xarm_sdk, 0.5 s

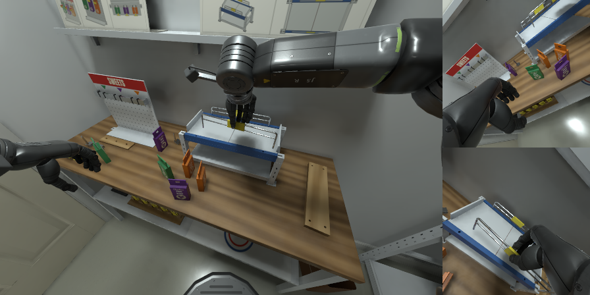R 534 -39 254, 2 0 -100, 97 -26 2, 2, tips 15 38 125, 21 56 127, 4 54 125, -13 49 122, -28 50 110. L 353 352 211, 0 0 -100, -97 26 0, 46, tips 15 -17 124, 21 -77 125, 4 -77 125, -12 -78 122, -27 -80 109. Base. Head 0 37. Camera 129 2 522, 73 0 -68, 0 -100 0
right.set_servo_cartesian([534.3, -39.4, 253.8, 178.8, -0.4, 75.1])
right.set_gripper_position(14)
right.move_thumb(15.2, 38.0, 125.0)
right.move_index(20.6, 55.5, 126.5)
right.move_middle(3.6, 53.5, 125.0)
right.move_ring(-13.1, 49.2, 122.1)
right.move_little(-27.7, 50.4, 109.6)
left.set_servo_cartesian([352.5, 351.6, 210.5, -179.8, -0.2, -104.9])
left.set_gripper_position(403)
left.move_thumb(14.9, -16.6, 124.3)
left.move_index(20.8, -77.0, 125.3)
left.move_middle(4.1, -77.2, 125.3)
left.move_ring(-12.4, -77.6, 121.8)
left.move_little(-27.2, -79.6, 109.0)
base.move(0.0, 0.0, 0.0)
head.move(0.0, 37.2)

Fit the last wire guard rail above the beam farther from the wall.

right.set_servo_cartesian([542.5, -14.1, 229.8, 178.5, -1.0, 82.7])
right.set_gripper_position(3)
right.move_thumb(14.8, 51.6, 120.4)
right.move_index(20.1, 45.6, 123.1)
right.move_middle(3.8, 52.7, 124.5)
right.move_ring(-12.2, 46.9, 121.4)
right.move_little(-27.6, 50.4, 109.6)
left.set_servo_cartesian([352.6, 351.5, 210.6, -179.8, -0.2, -104.9])
left.set_gripper_position(404)
left.move_thumb(14.9, -16.5, 124.3)
left.move_middle(4.1, -77.3, 125.2)
left.move_ring(-12.4, -77.7, 121.8)
left.move_little(-27.3, -79.8, 109.0)
base.move(0.0, 0.1, 0.0)
